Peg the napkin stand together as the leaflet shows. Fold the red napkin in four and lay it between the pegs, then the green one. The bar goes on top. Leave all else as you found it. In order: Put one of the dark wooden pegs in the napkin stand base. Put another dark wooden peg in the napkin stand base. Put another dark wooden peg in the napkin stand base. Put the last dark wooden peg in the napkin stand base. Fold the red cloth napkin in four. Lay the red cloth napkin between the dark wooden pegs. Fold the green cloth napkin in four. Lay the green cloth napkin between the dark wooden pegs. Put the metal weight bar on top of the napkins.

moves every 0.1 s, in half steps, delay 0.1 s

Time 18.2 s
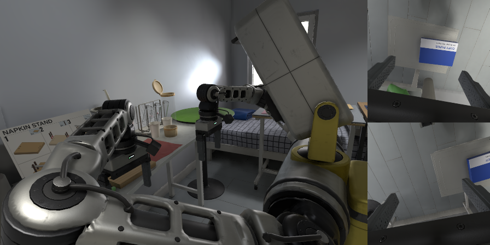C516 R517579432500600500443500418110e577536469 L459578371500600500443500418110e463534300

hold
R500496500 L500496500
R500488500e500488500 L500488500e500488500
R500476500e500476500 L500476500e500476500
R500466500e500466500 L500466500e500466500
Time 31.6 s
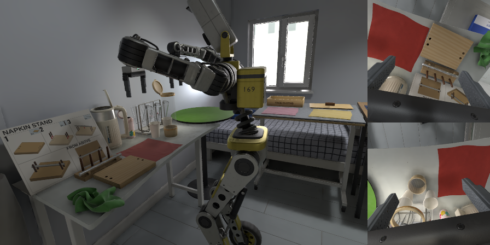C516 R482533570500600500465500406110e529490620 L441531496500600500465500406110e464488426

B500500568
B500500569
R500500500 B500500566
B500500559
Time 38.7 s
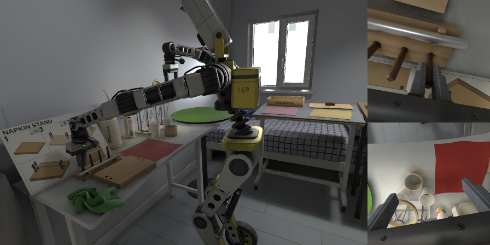C516 R478533572500600500462500407110e530490621 L370604481479597513446500416011e445528445

L527426486
L554446473
L578478461
L591496455
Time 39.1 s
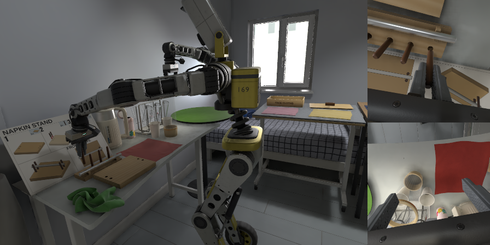C516 R478533573500600500462500407110e530490621 L379592476479597513446500416011e449518427

L593500455
L589502457
L580510461e544494437
L553522475
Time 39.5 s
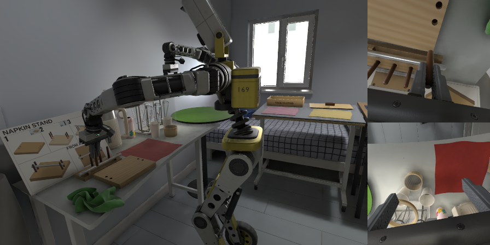C516 R478533572500600500462500407110e530490621 L398591467479597513446500416011e459517409

L524530488
L507524495
hold
hold
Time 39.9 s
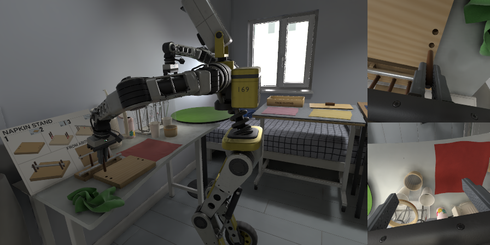C516 R478533572500600500462500407110e530490621 L403596464480597513446500416011e461517407

hold
L502514500
L502526498
L502528498498500500500
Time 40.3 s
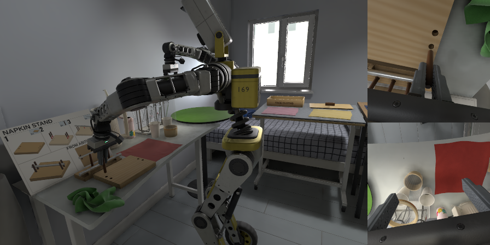C516 R478533572500600500462500407110e530490621 L403599464480597513446500416011e460518408

L502524500
L500524500
L500524500
L502524500
